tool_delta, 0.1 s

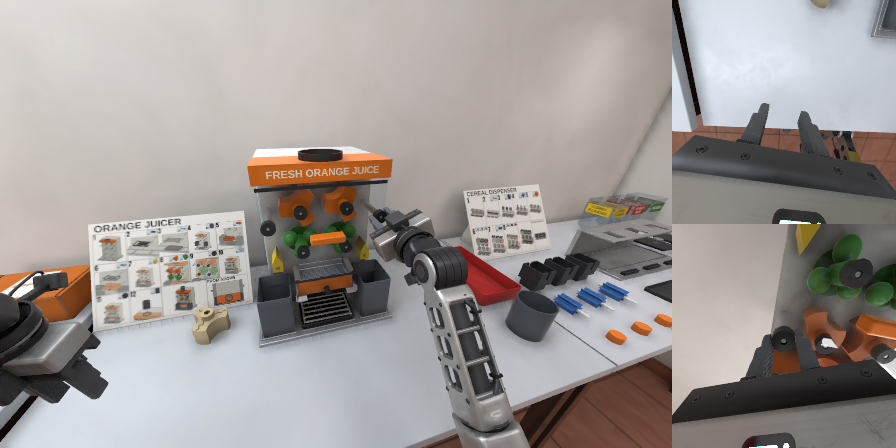R 105 206 485, -26 0 97, -88 41 -23, 30. L -367 346 188, -1 99 15, 100 0 10, 42. Base. Camera 538, 0 42 91, 100 0 0

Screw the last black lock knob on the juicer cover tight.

R501500501500500541470 L500500500 B500500500
